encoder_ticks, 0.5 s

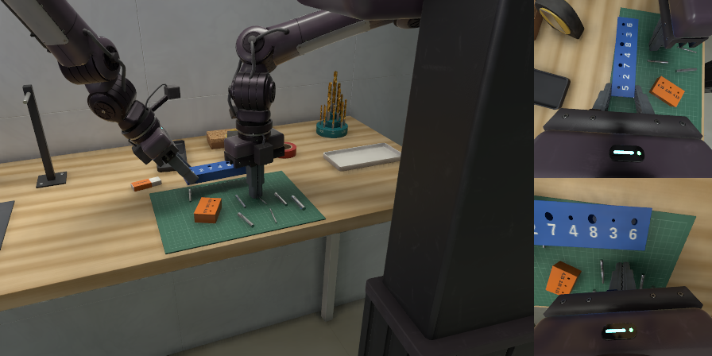R joints 51 -7 -94 59 -69 -33 135, 360 107 816, 0 0 -100, 28 -96 0, 1. L joints 74 60 -127 92 -17 19 -140, 410 236 852, 8 -57 -82, -99 -14 0, 40. Torso joints 870. Base. Camera -388 287 1239, 86 -23 -46, -27 -96 -1
2631,1964,977,2718,1264,1672,3586,1,2892,2733,601,3089,1849,2261,451,40,870,0,0,2048

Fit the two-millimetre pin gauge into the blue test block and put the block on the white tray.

2683,2128,998,3069,1269,1541,3728,0,2899,2747,615,3110,1829,2252,449,30,870,0,0,2048
